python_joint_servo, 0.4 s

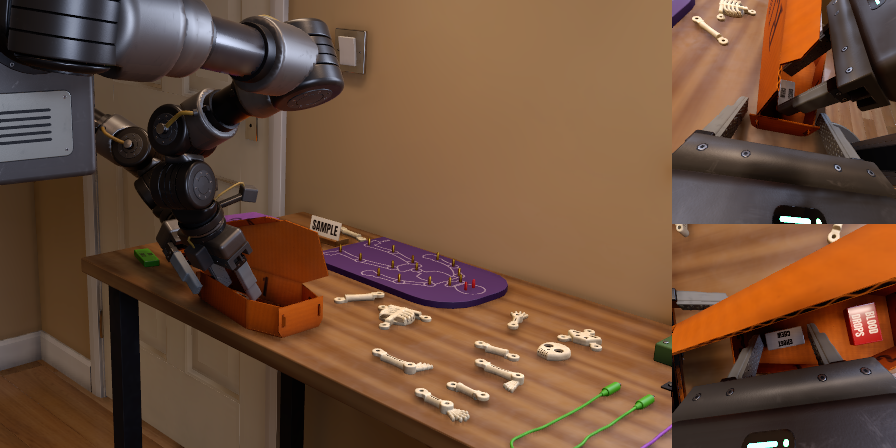R joints 81 -12 -122 99 -71 -42 17, 456 35 832, 50 6 -86, 13 -99 0, 62. L joints 55 42 -95 100 -21 6 -133, 455 83 831, 7 -81 -58, -100 -9 0, 95. Torso joints 788. Base. Camera -293 -1142 1328, 60 75 -27, 79 -62 3
right.servo_j([1.415, -0.211, -2.121, 1.722, -1.232, -0.735, 0.292])
right.gripper.move(0.062)
left.servo_j([0.968, 0.740, -1.656, 1.750, -0.366, 0.100, -2.313])
left.gripper.move(0.095)
torso.move(0.788)
base.move(0.000, 0.000, 0.000)

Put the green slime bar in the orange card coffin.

right.servo_j([1.594, -0.049, -2.099, 2.078, -1.193, -0.758, 0.214])
left.servo_j([1.085, 0.950, -1.643, 1.874, -0.474, 0.219, -2.291])
torso.move(0.791)
